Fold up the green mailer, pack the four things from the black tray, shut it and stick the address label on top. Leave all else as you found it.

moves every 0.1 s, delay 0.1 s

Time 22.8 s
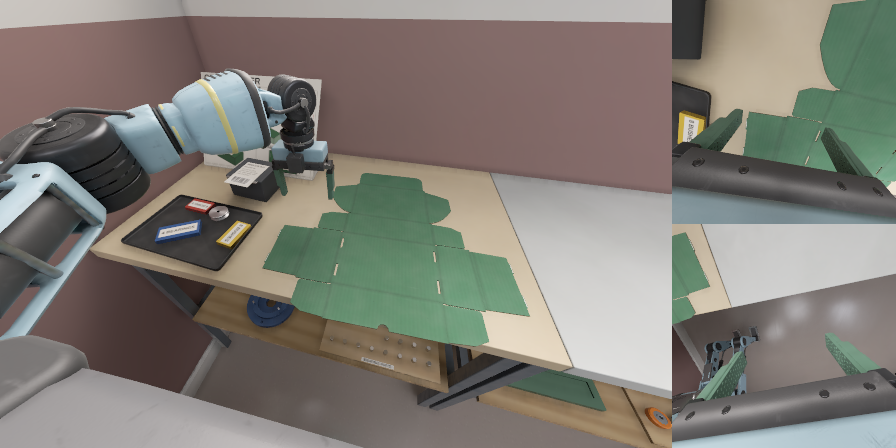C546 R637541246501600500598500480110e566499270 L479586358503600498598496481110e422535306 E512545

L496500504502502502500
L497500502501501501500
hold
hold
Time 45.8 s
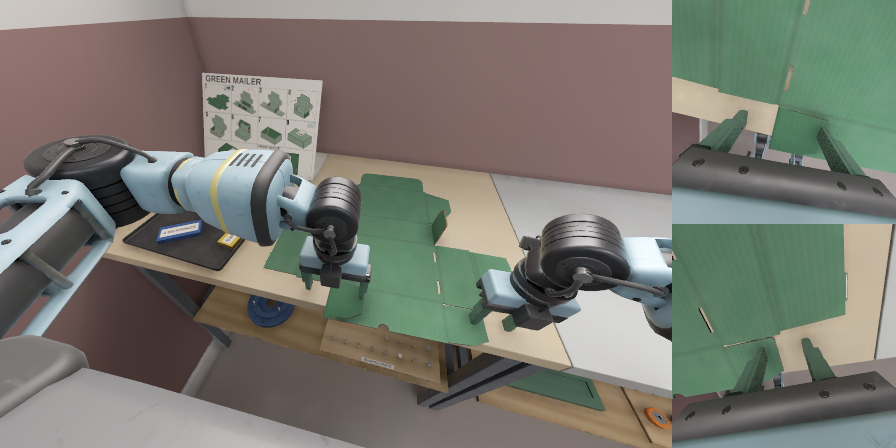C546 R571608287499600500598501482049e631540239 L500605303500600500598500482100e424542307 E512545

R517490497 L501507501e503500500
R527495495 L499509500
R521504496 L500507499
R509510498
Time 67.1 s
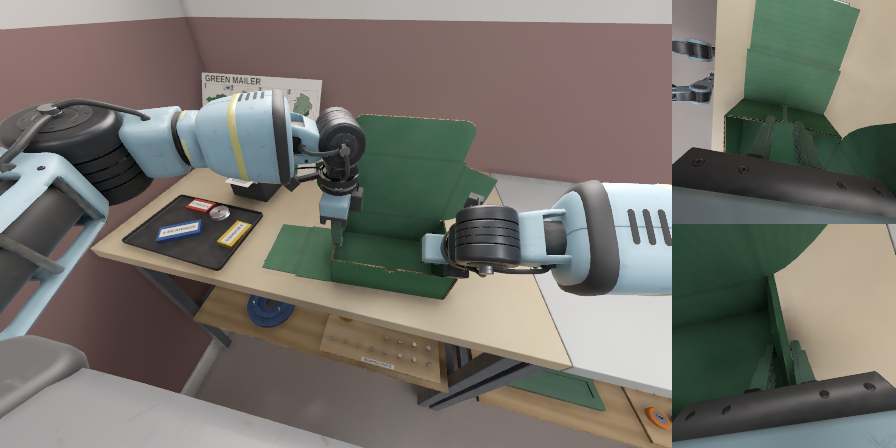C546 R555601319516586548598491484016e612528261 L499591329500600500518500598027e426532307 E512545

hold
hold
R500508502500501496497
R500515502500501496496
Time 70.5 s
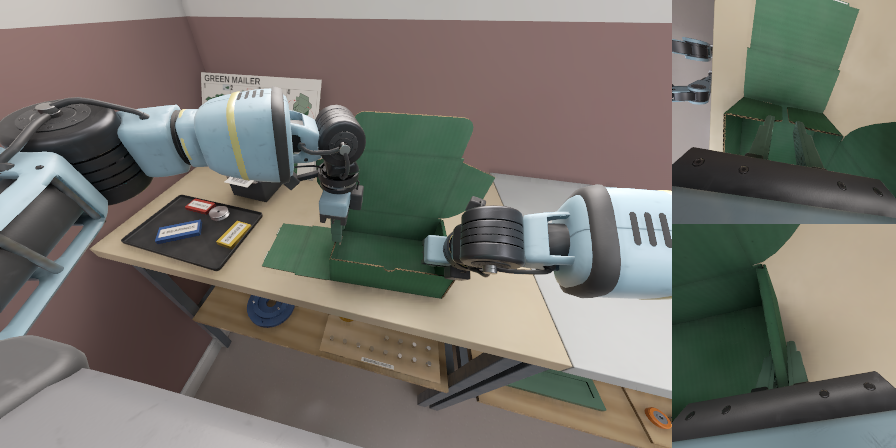C546 R555603319512588546599494485011e613530260 L499590330501600501518499598028e425531307 E512545

hold
hold
R501510503
R501515503
R501518502
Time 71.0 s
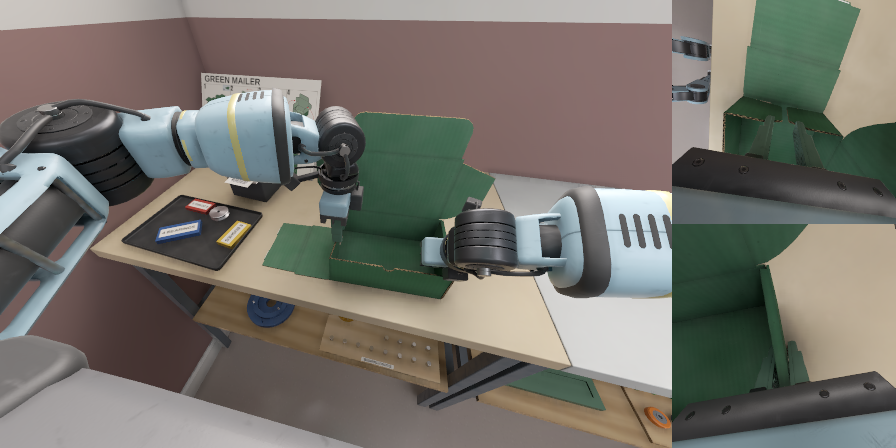C546 R555604319515587547598491485013e612530261 L500591330501600502518498598028e426532307 E512545

R501521502502502495510
R501522502
R501521502501501495494
hold
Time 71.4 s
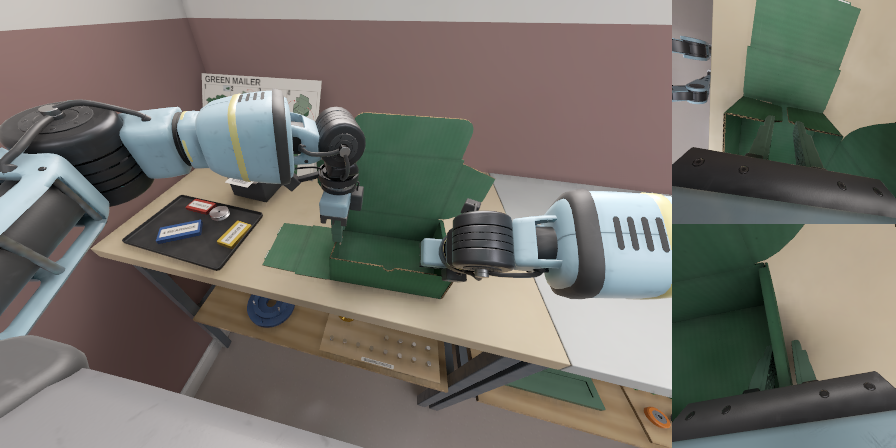C546 R556604319516587546598490484023e612531262 L500591330501600502518498598027e426532308 E512545

R500519503
R500514503
R500510503
R500509503504502496500
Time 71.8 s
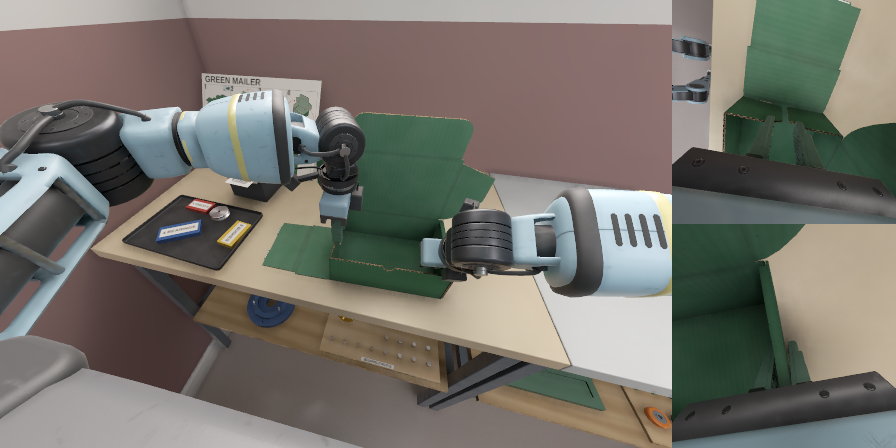C546 R556605319516588545598490485014e612531262 L500591330501600502518498598027e426532307 E512545

R500509504
hold
hold
R500509503 L492500501499509501500
L484488503498520501492
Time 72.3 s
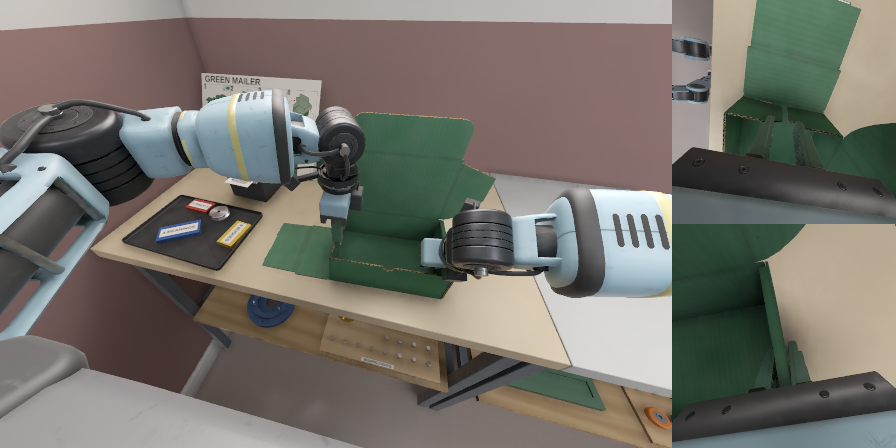C546 R555604319516588546598490485014e612531262 L499591330501600501520499598027e426532307 E512545

L475486505499533500500
L469492508500543500489
L464500509500548500500
L462502510500549500495e468503492
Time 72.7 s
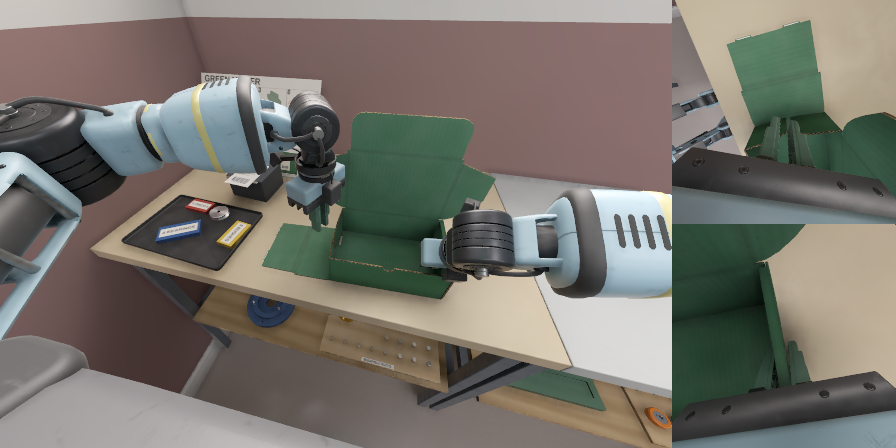C546 R555604319516587546598490485014e612530261 L488586332500600500567500574013e417531306 E512545

L460503510500549500500e470501491
L460504510500548500494
L461508509500544501500
L462515509500537501500
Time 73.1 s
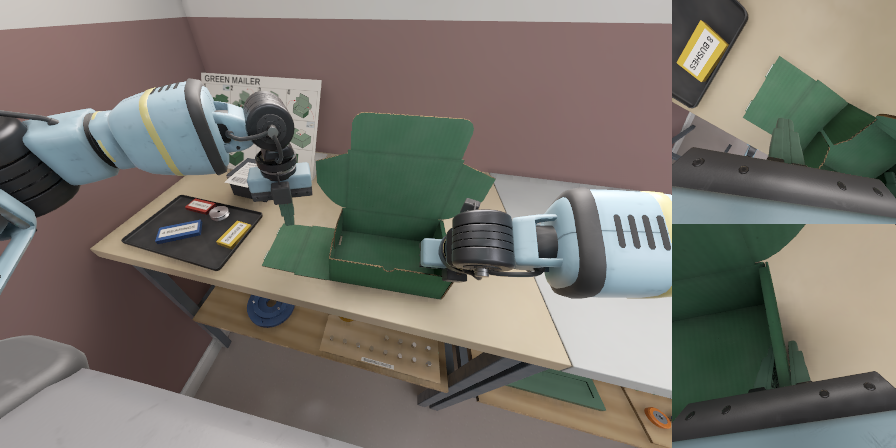C546 R555604319516587546598490485014e612530261 L470587335500600500599500510000e403533301 E512545

L465528508500522500500
L469539507500508500500
L481540505
L493534503
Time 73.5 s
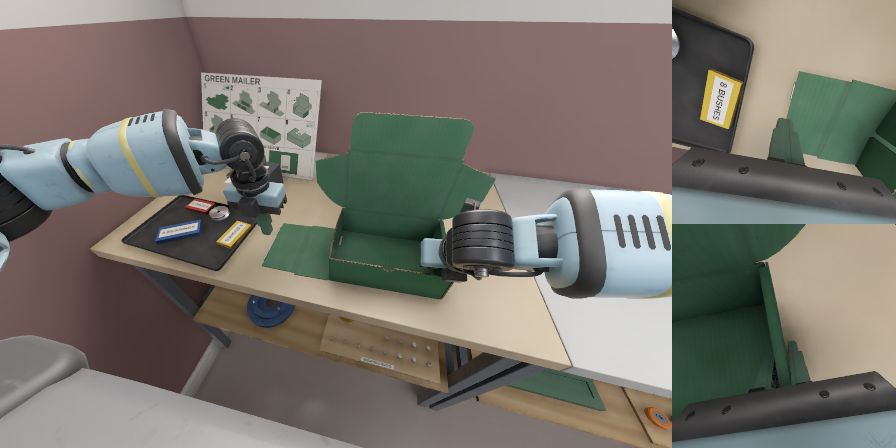C546 R555604319516587546598490485014e612530261 L456600338500600500598500482000e392539297 E512545

L499525501e500506500
L500515501
L501507501
hold
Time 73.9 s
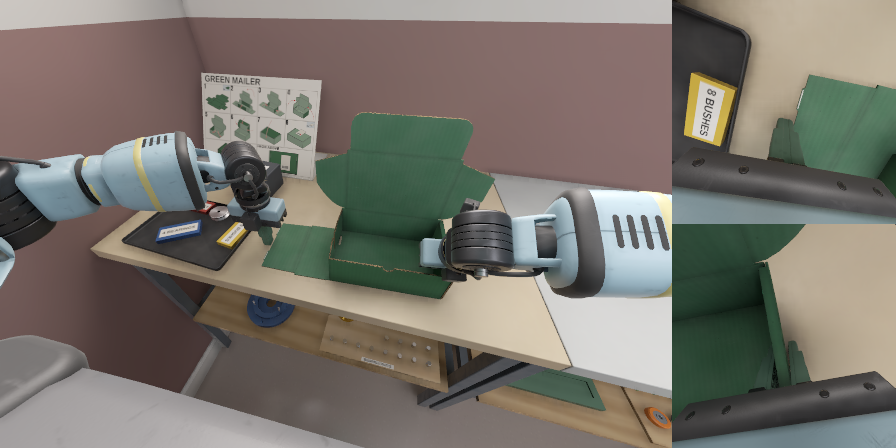C546 R555604319516587546598490485014e612531262 L455608338500600501598500482000e391543296 E512545

hold
L502505503499500500500
L505505505
L508505505
L509504503
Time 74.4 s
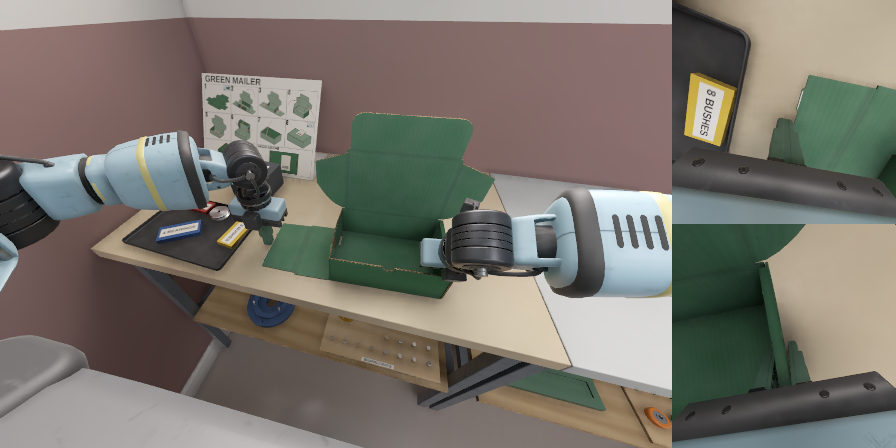C546 R555604319516587546598490485014e612531262 L456608339499600500598501482000e393543298 E512545

L507501501500500498500
L507498501500501495500
L508492501498501488500
L509486499496500480500
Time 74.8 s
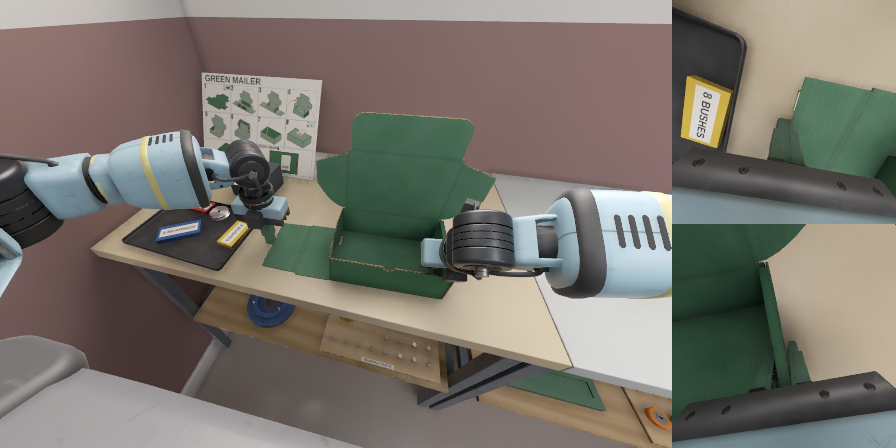C546 R556604318517587546598490484014e612530261 L457608339501600500598499482000e393543297 E512545

L511485498495500474500
L513485498495501472500
L516485497495501473500
L518485497496500476500
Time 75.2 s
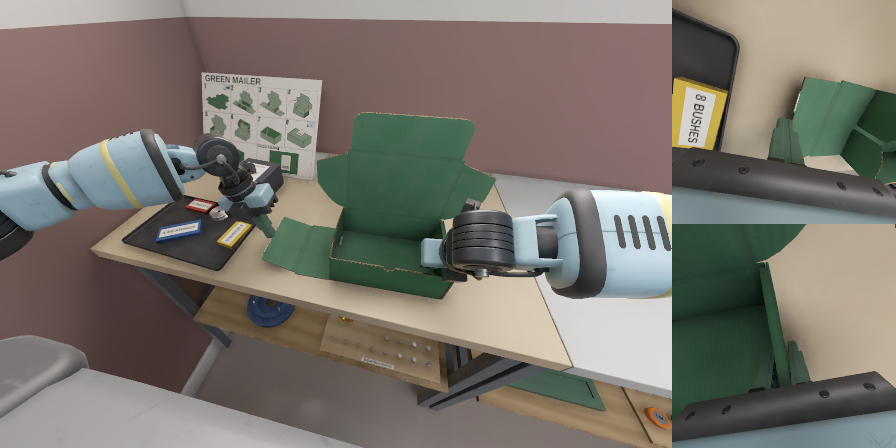C546 R556604319517587546598490484014e612531261 L459602339533594494593466483000e384546291 E512545

L521488496496500480500
L524494496496501484500
L527508495497501488500e505510503
L526516496498500491540e506509504
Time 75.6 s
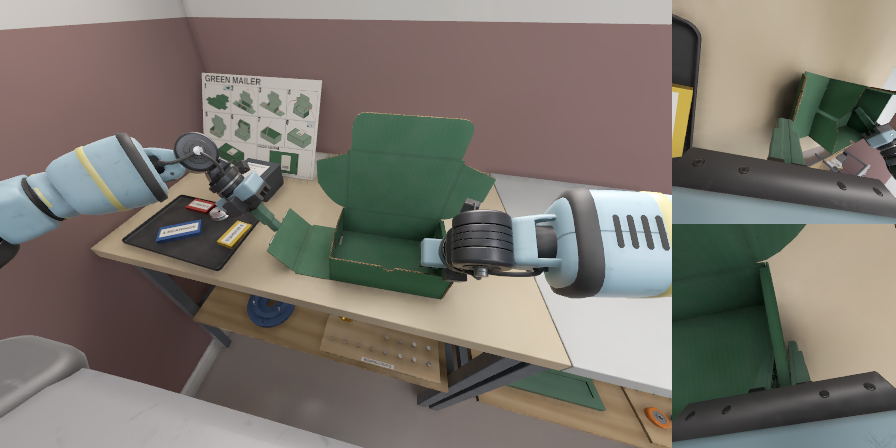C546 R556604319517587546598489484014e612531262 L465596338559580490579440485000e380550288 E512545

L515511498499500495540e504507502
L511504498499500497540
L505502500500500499540
L501501501500500500528
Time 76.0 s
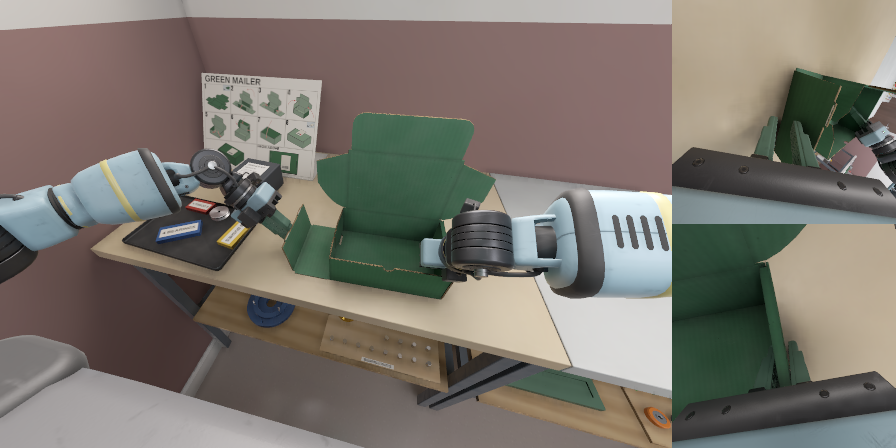C546 R555604319517587546598489484014e612531262 L472600337566575488573433487028e382553289 E512545

hold
hold
hold
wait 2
L515504499498501488500
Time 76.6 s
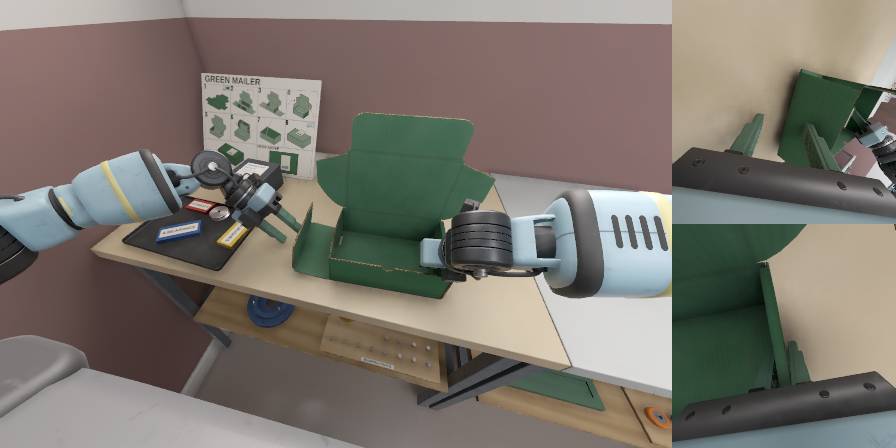C546 R555604319517587546598489484014e612531262 L472600337566575489573433487055e382553289 E512545

L529506497496501478500
L531505497496500483500
L529501496498500491500
L525493495
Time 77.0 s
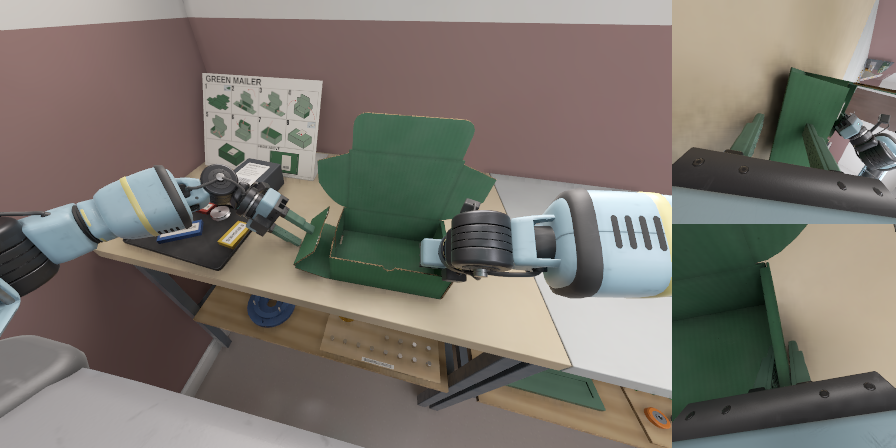C546 R556604319517587546598489484014e612531262 L482601336580558486557418489055e384560289 E512545

L518483497
L514478499500500502500
L517480498501500506497e509482511
L521484497502500513497e518474517
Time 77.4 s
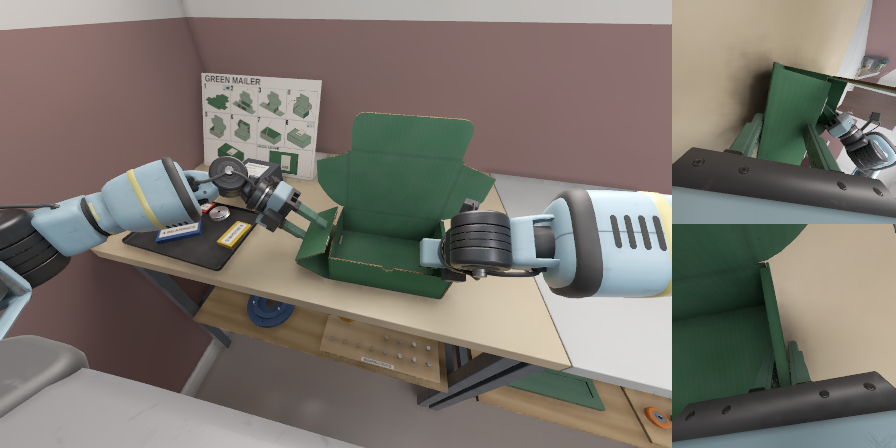C546 R556604319517587546598489484014e612531262 L489594334579559485558419489056e387559291 E512545

L524488496504500520496e526469520
L526493496509498527500e535460522
L525498496513495532497
L522501497517494532500
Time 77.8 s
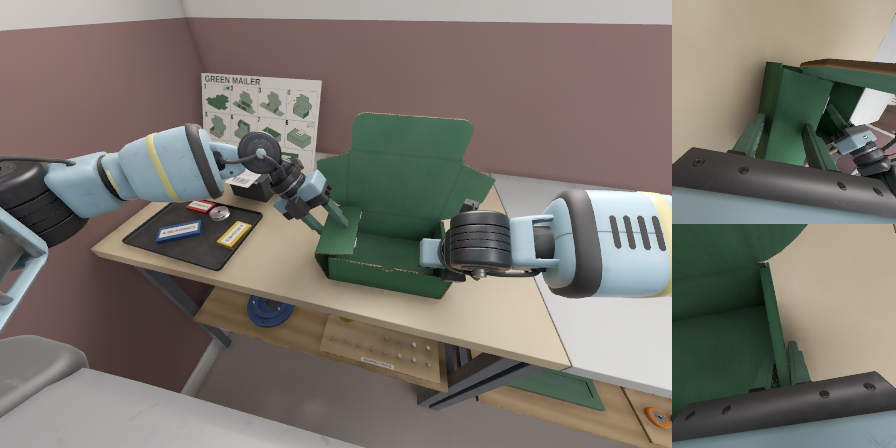C546 R555604319517587546598489484014e612531262 L499590332556583493581444484049e398546300 E512545

L518503498518495528500
L510502500511496517500
hold
L505499500500500500500
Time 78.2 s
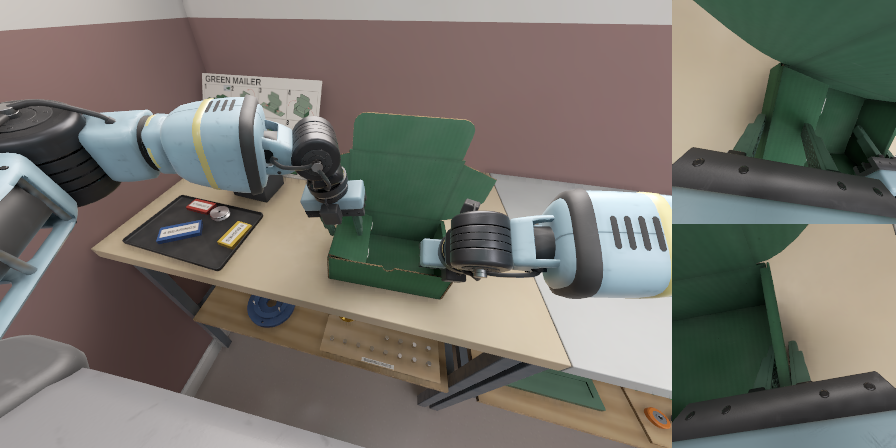C546 R556604319517587546598489483014e612531262 L504591331524596514596479482051e416531305 E512545

hold
hold
L504501501507500503500
L502505503513500508497
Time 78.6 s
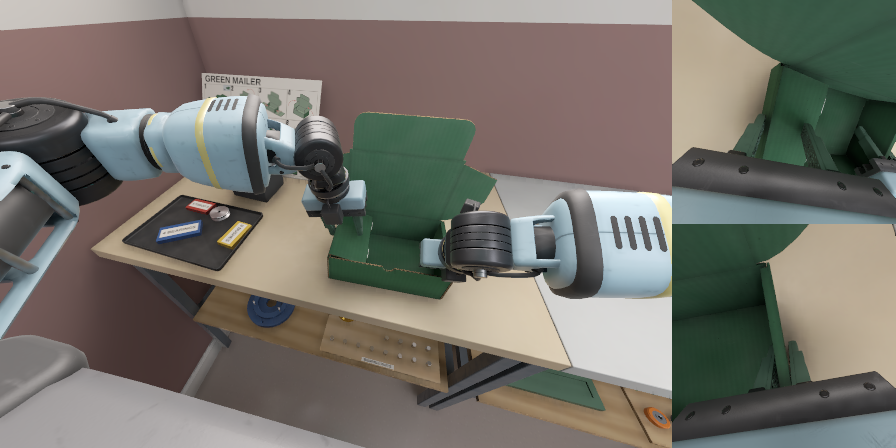C546 R556604319518587546598489483014e612531262 L504591331522596515596481482050e417531305 E512545

L502509503515499509500
L501513503515499506496e515494501
L500517502513500503500e511498501
L500519501511500502500
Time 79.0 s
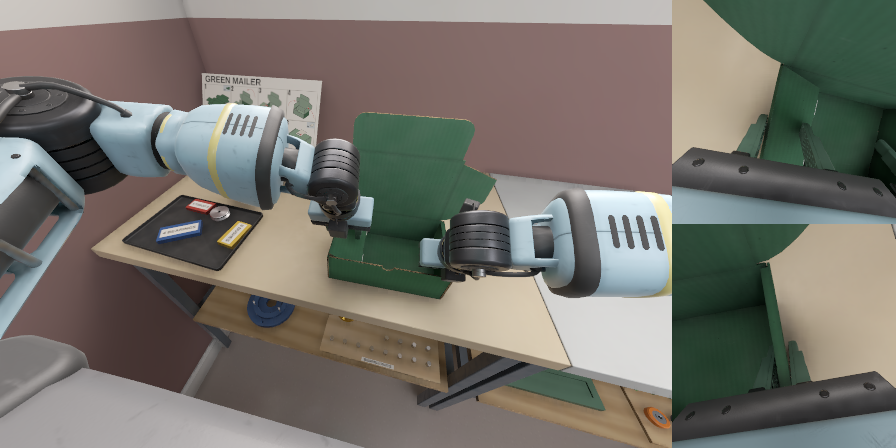C546 R556604319518587546598489483015e612531262 L504594332510592538598498480045e423526306 E512545

L497518502509500502500
L494518502507500503500
L488514504505500505500
L486510505503500507465
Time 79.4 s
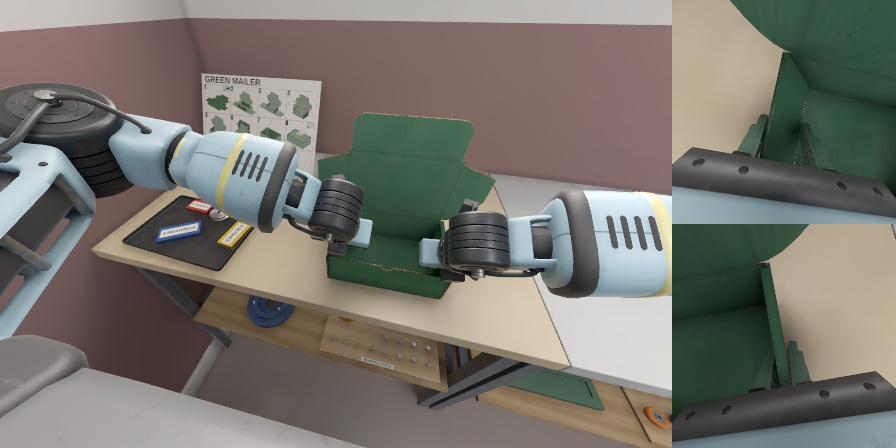C546 R555605319518587546598489483015e611531262 L501601333505587550598506480045e426528306 E512545

L490505504
L495503503500499502500
hold
L500500502
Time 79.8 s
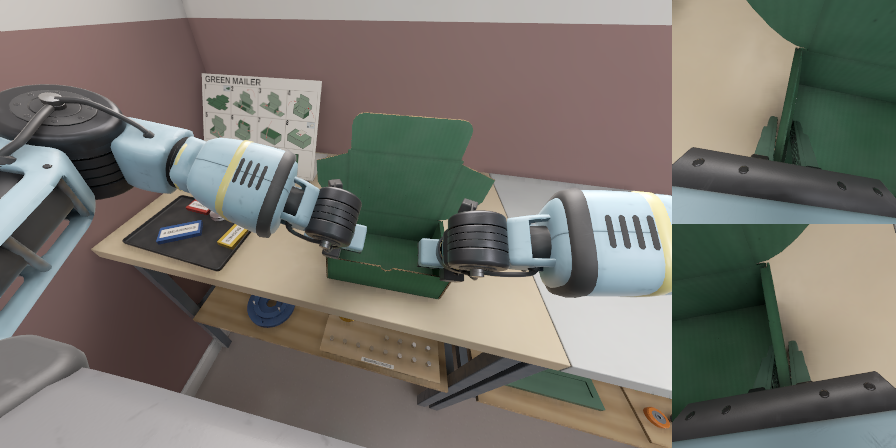C546 R555605319518587546598489483015e611531262 L498603333502586550597509480016e426529306 E512545

hold
hold
L501501501501499503496
L501501501501499503504
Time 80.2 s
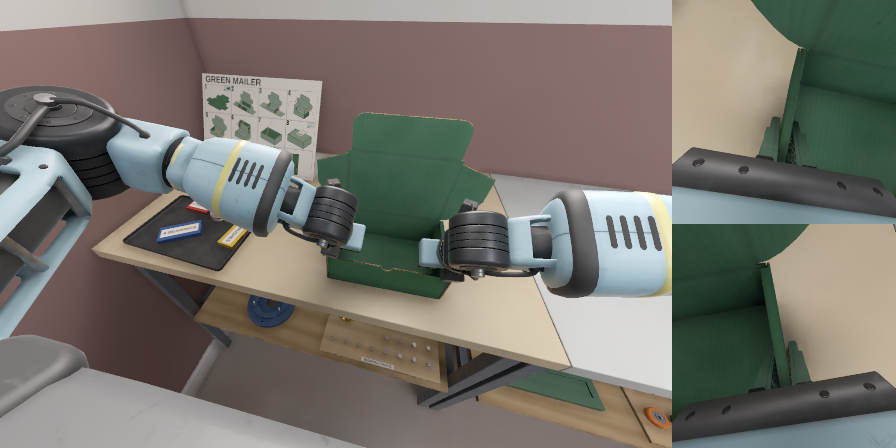C546 R555605319518587546598489483014e611531262 L498603333503586550598508479013e425529306 E512545

hold
hold
hold
hold
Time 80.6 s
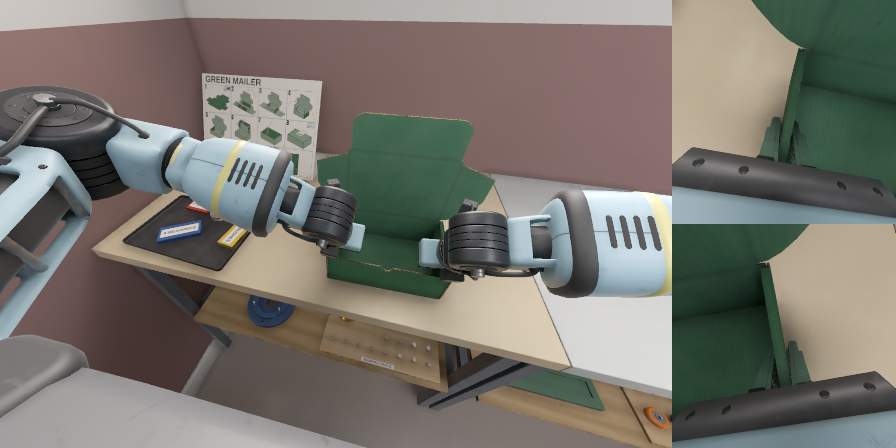C546 R555605319518587546598489483014e611531262 L498603333504586550598508479012e424529306 E512545

L502507501501499503509
L502513501
L502518501
L502521501
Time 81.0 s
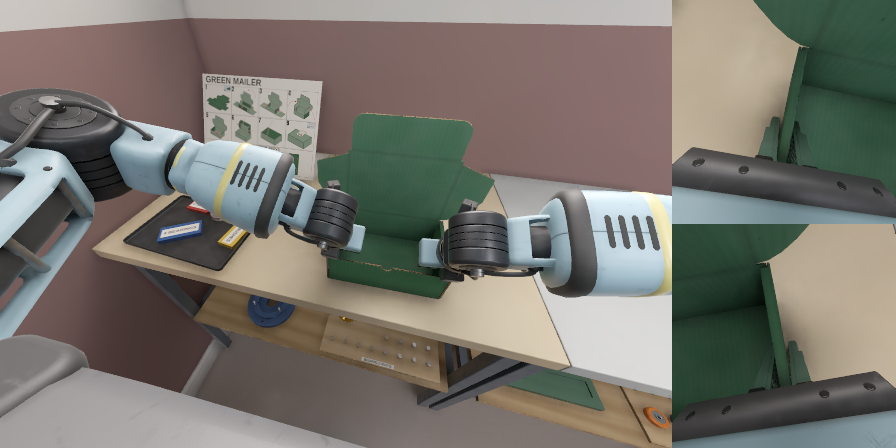C546 R555605319518587546598489483014e611531263 L498604334503586550598508480014e425529307 E512545

L502522501
L502521501502500502508
L503515502
L502508502
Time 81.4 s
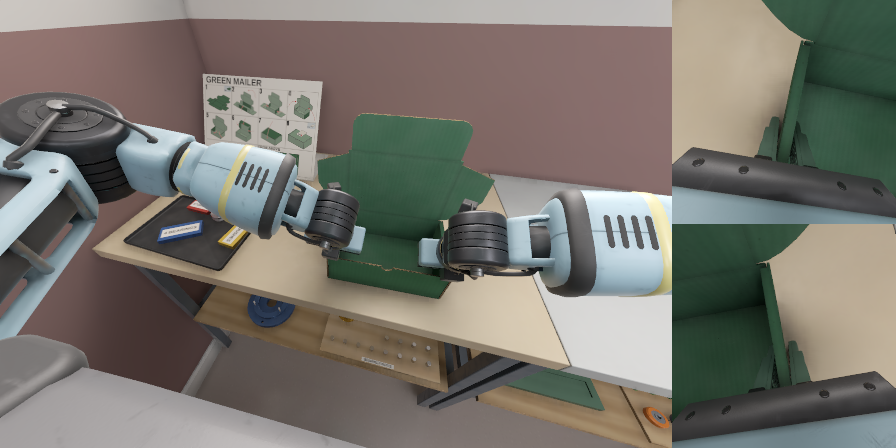C546 R556605319518587546598489483014e611531263 L498605333502587548598509480015e426530307 E512545

L503506502
hold
hold
L503507502502500501492
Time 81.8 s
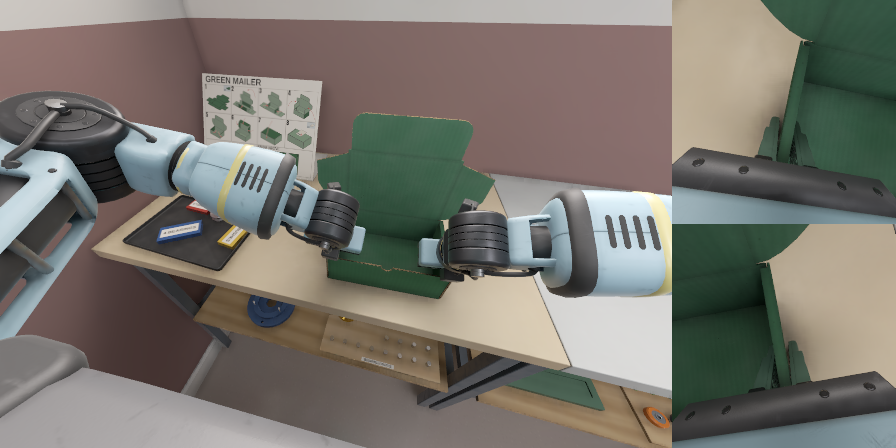C546 R555605319518587546598489483014e611531262 L498605333502587549598509480015e425530307 E512545

L503507502502500501504
hold
L502507502503500504505
L502509502
L502513502
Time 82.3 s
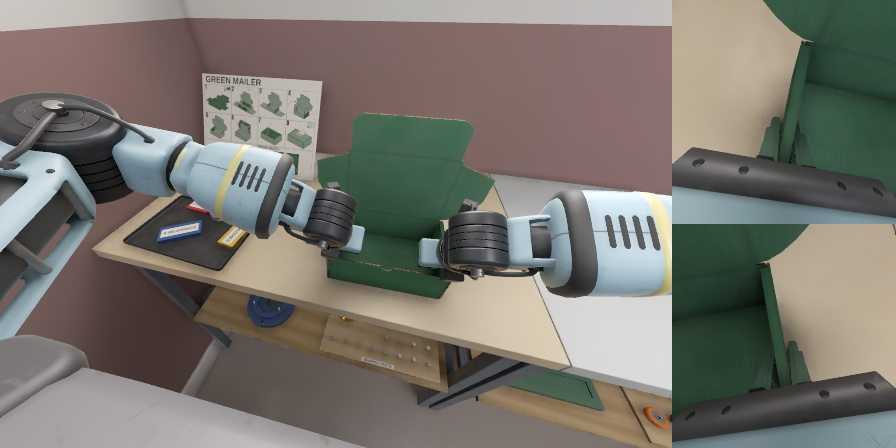C546 R555605319518587546598489483014e611531262 L498605333503587548598508480013e425530307 E512545

L502516502
L502519502
L502521502503500503510
L502522502
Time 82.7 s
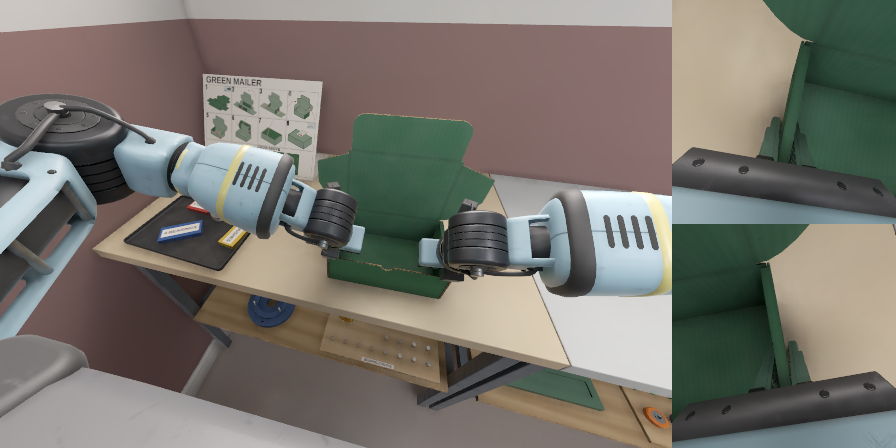C546 R556605320518587546598489483014e612531263 L498605334503588548598508479022e425531307 E512545

hold
hold
L502518503
L502513503505498502490
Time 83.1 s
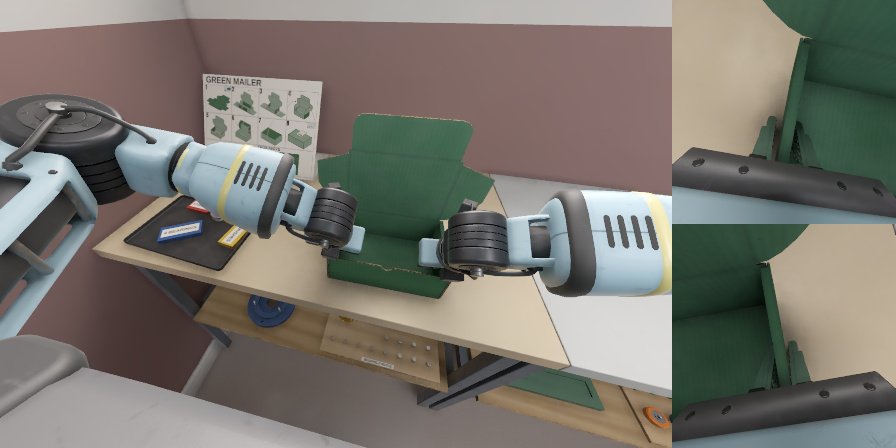C546 R556605320518587546598489483014e611531263 L498606333503588547597508478023e425531307 E512545

L502510503
hold
hold
hold
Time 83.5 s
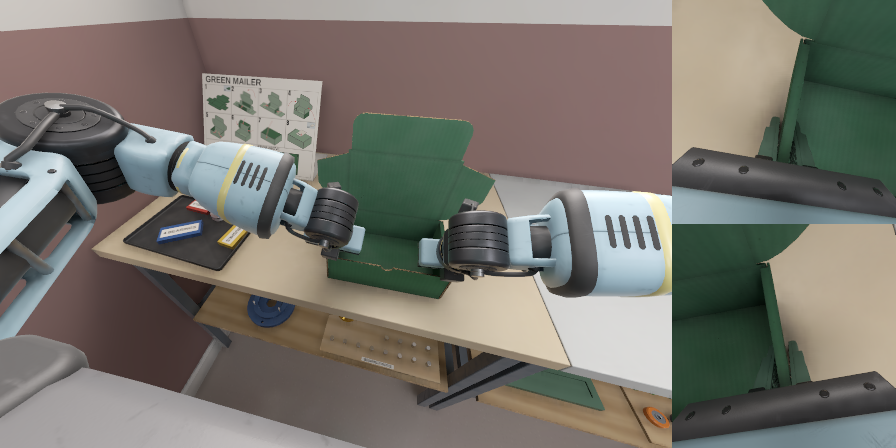C546 R555605319518587546598489483014e611531262 L498605333502588548597509479014e425531307 E512545

R503507502503500497518 L502508502504499502518
R503503502 L502504502
R502497502 L502499502
R502490502 L502491502
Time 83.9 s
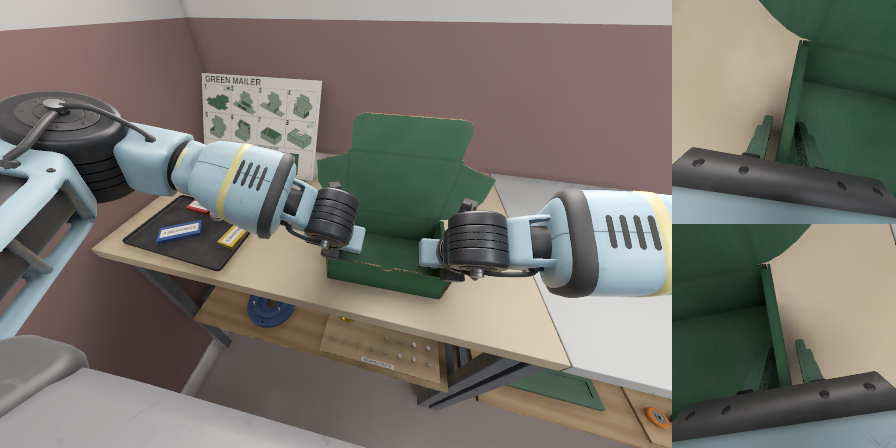C546 R556604319519587546598488483032e611530262 L498605333502588548597510479032e425530306 E512545

R501475501e500497499 L501474501e501482497
R499462500501500500500e502478492 L499457500e497473494
R499455498 L494450498e489470491
R501454498500500500506 L487452496499500500509
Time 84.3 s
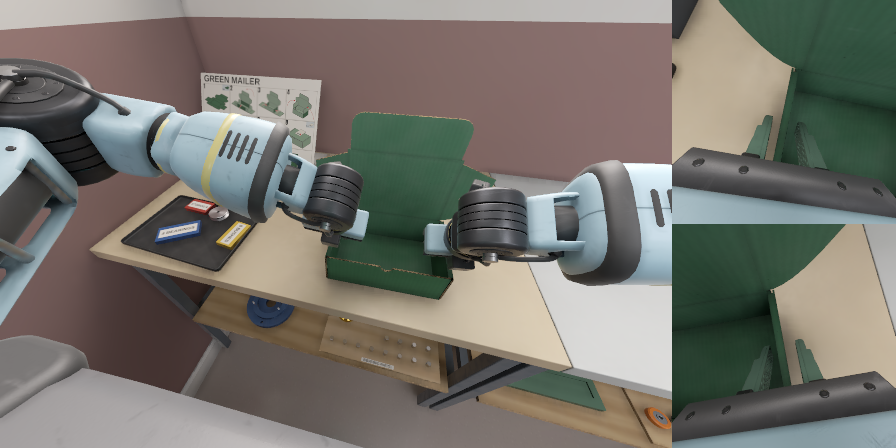C546 R555591319520586548598487483032e611525260 L498591332501586550597511480032e424522305 E512545

R509464498495501502500 L474465496492501501500
R520478496487501505515 L459483494484502501513
R533483494480502508500 L446493493480502501500
R542484491475503510510 L439498492479502502510
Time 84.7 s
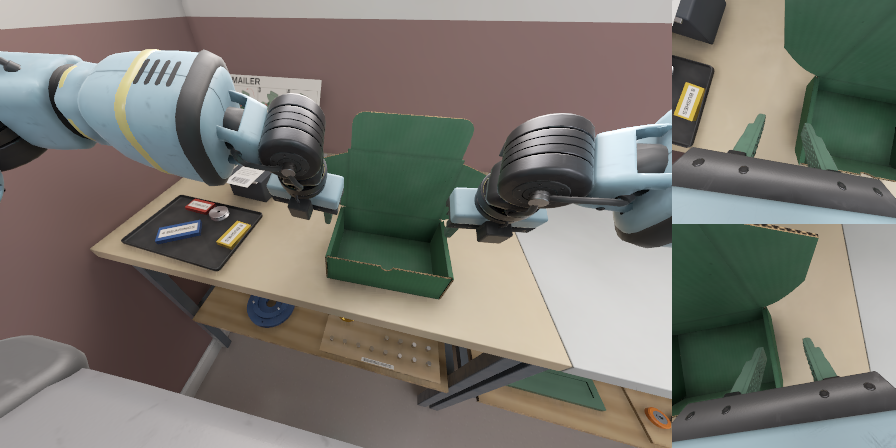C546 R562577317516592536598490483051e615517254 L484577330501593536597508477051e411516300 E512545

R542485490474503511500 L436500491478502502500
R537488491477502510500 L436501493478502502503e458511479
R521493495487501506500 L442504504484503501500e468511482
R507498498 L448510517490503501500e475514486
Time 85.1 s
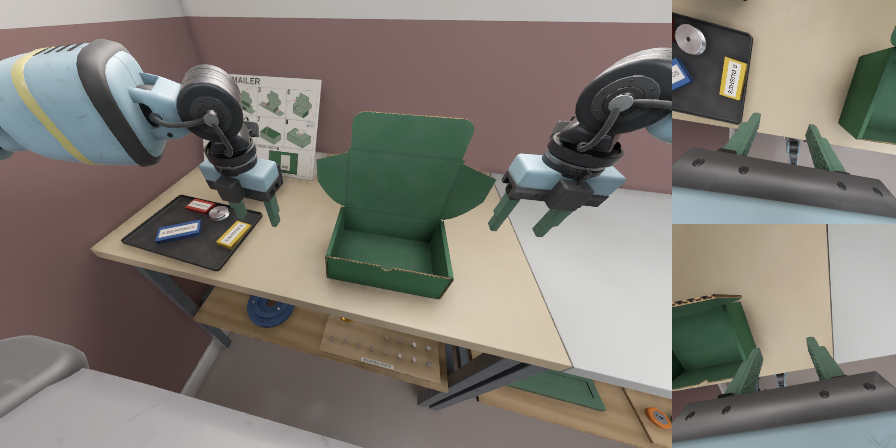C546 R578571313502600502598498481062e620519248 L457577327500600506596501472064e389520291 E512545

L453521526495503501500e483515491
L460529530
L469530525500502501500
L479525518
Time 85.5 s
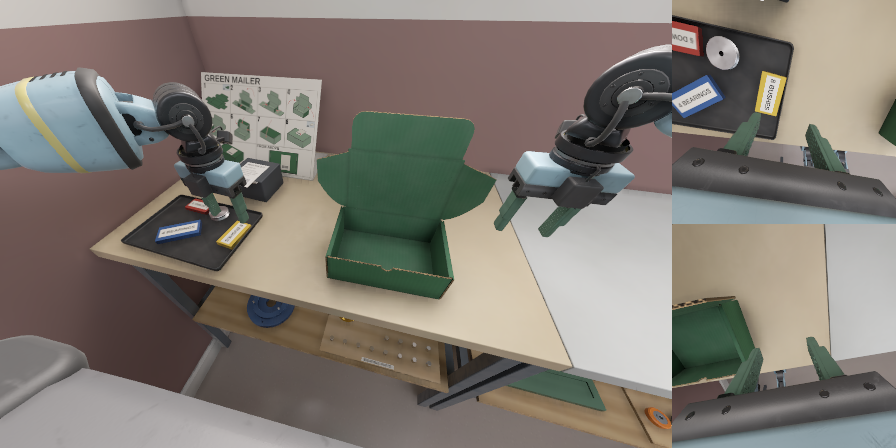C546 R579571313502600501598498481062e621519248 L438586338500600500595500468064e381527286 E512545

L489514510
L497505503
hold
L500501500500500500500
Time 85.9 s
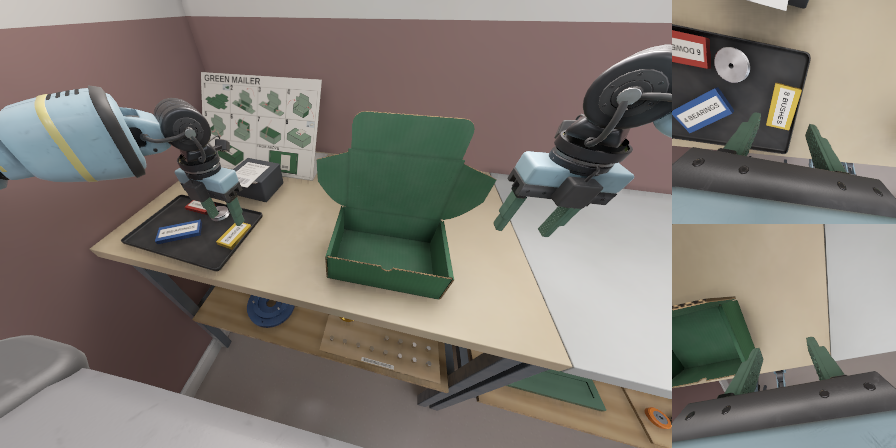C546 R579571313502600501598498481062e621519248 L433591341500600500594500467064e380530286 E512545

hold
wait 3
R499500499
L500500500
hold
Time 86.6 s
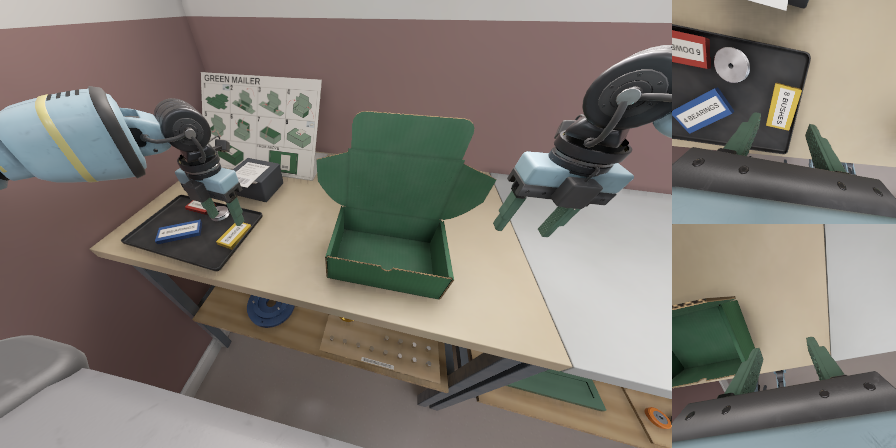C546 R579571313502600501598498481062e621519248 L433591341500600500594500467064e380530286 E512545

hold
L499518502500502500494
L497535504500503499500
R500500500 L497537503
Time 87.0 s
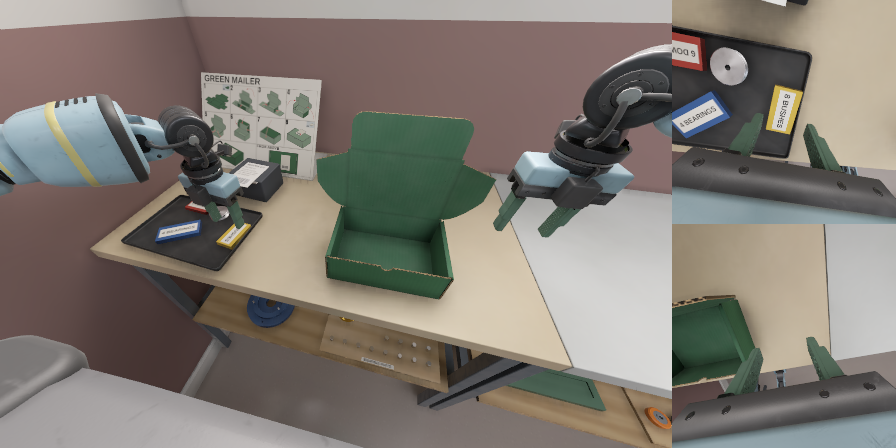C546 R579571313502600501598498481062e621519248 L433597342500600500594500465058e380531287 E512545

L499527502e501508502
L501515500e502502502
hold
hold
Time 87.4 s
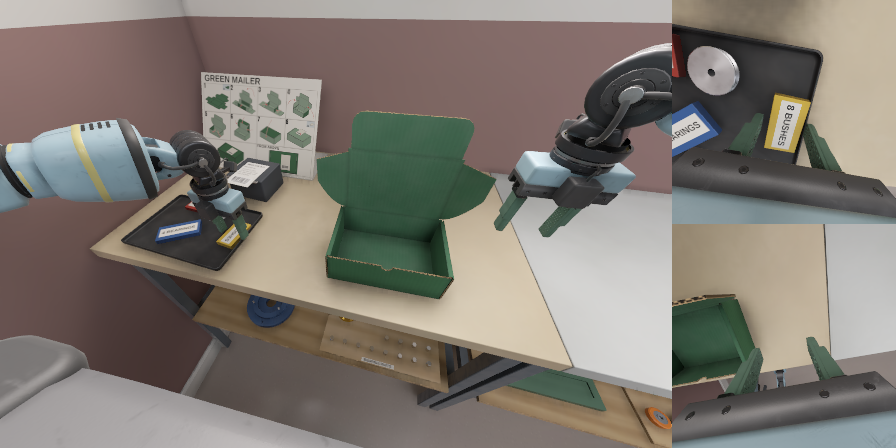C546 R579570313502600501598498481062e621519248 L432605343501600500593499464057e380535288 E512545

hold
L500506499500500501479
hold
hold
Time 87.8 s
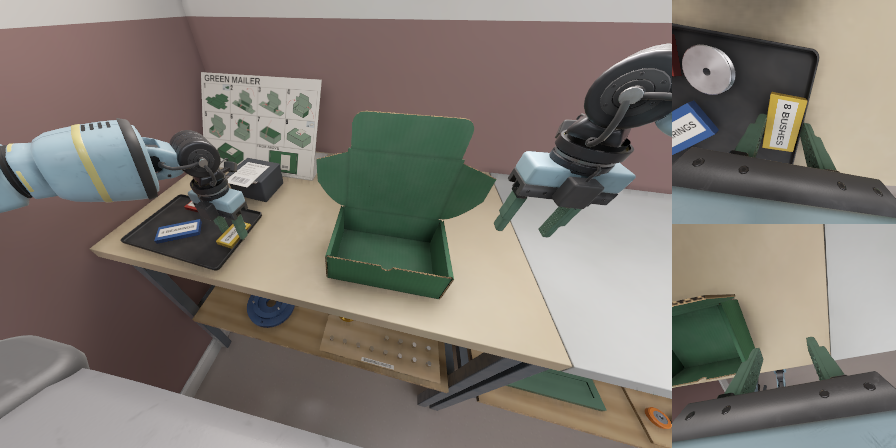C546 R579570313502600501598498481062e621519248 L433605343501600500593499464046e380535288 E512545

hold
L498497500
L498481500
L500474500
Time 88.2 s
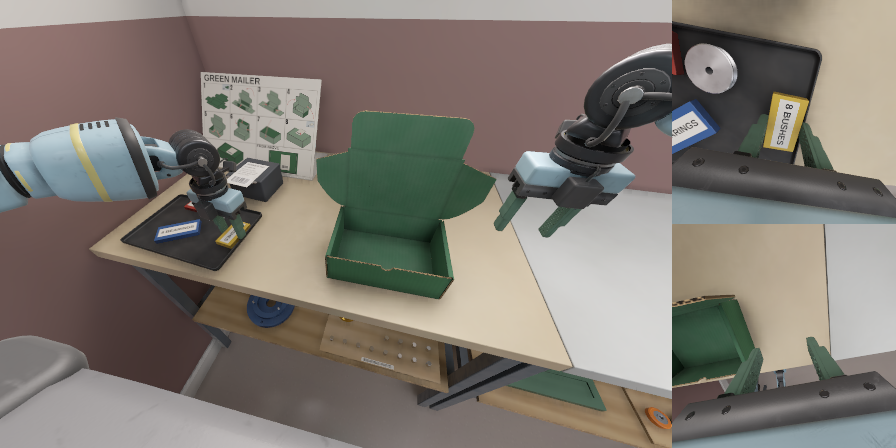C546 R579570313502600501598498481062e621519248 L432604342501600500593499465043e380535287 E512545

L500484499500500500504
hold
hold
hold
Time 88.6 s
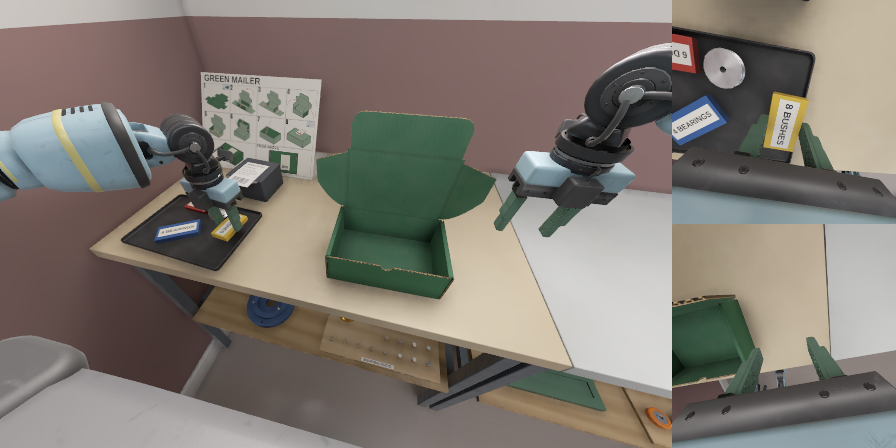C546 R579570313502600501598498481062e621519248 L432598342500600500593500464044e380532287 E512545

hold
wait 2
L510478498
L520457496
L530453491500498501500e515476507
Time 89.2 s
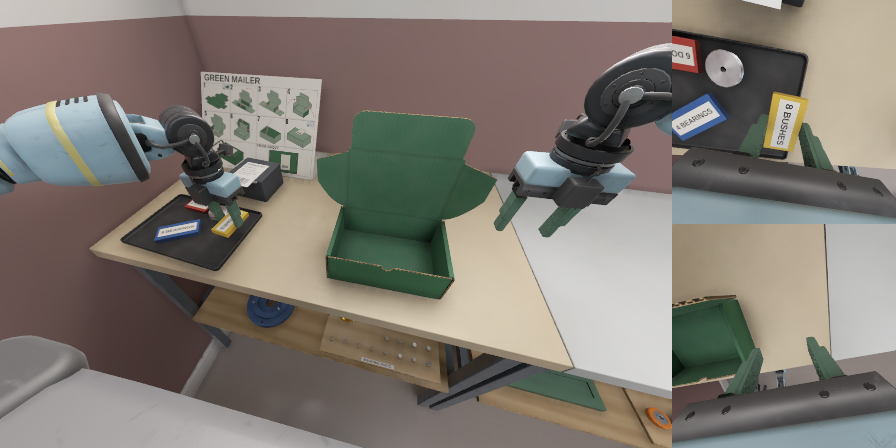C546 R579570312502600501598498481062e621519248 L436591342501600500593499464044e381531287 E512545

L538462484500496501500
L546475478500494500500
L552488475499492500500
L558496477499492500500e534488517
